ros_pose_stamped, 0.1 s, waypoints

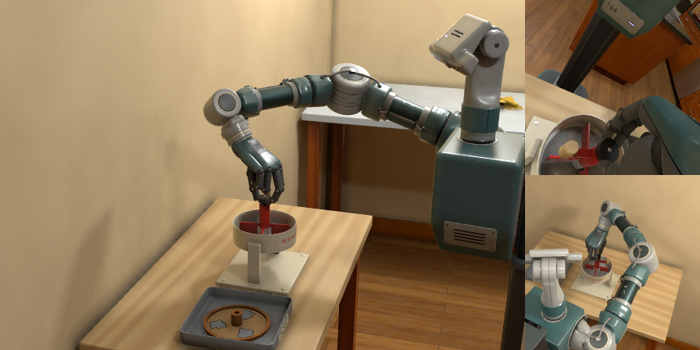R 495 75 187, 1 0 -100, -99 13 -1, 21, tips 14 29 124, 25 64 125, 5 64 124, -9 40 63, -21 40 57. Base. Camera -152 1510 826, 39 -85 -35, -91 -41 0
pose: {position: {x: 0.4949, y: 0.0750, z: 0.1868}, orientation: {x: -0.658, y: 0.753, z: 0.000, w: 0.004}}
gripper: {position: 0.0205}
thumb: {thumb_x: 0.0135, thumb_y: 0.0286, thumb_z: 0.1239}
index: {index_x: 0.0247, index_y: 0.0643, index_z: 0.1251}
middle: {middle_x: 0.0054, middle_y: 0.0639, middle_z: 0.1245}
ring: {ring_x: -0.0095, ring_y: 0.0404, ring_z: 0.0631}
little: {little_x: -0.0215, little_y: 0.0396, little_z: 0.0571}
base: {forward: 0.0000, left: 0.0000, turn_left: 0.000}

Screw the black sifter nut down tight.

pose: {position: {x: 0.4953, y: 0.0738, z: 0.1874}, orientation: {x: -0.448, y: 0.894, z: 0.004, w: 0.004}}
gripper: {position: 0.0055}
thumb: {thumb_x: 0.0200, thumb_y: 0.0631, thumb_z: 0.1087}
index: {index_x: 0.0215, index_y: 0.0465, index_z: 0.1181}
middle: {middle_x: 0.0054, middle_y: 0.0469, middle_z: 0.1165}
ring: {ring_x: -0.0095, ring_y: 0.0405, ring_z: 0.0607}
little: {little_x: -0.0205, little_y: 0.0406, little_z: 0.0551}
base: {forward: 0.0000, left: -0.0006, turn_left: 0.000}
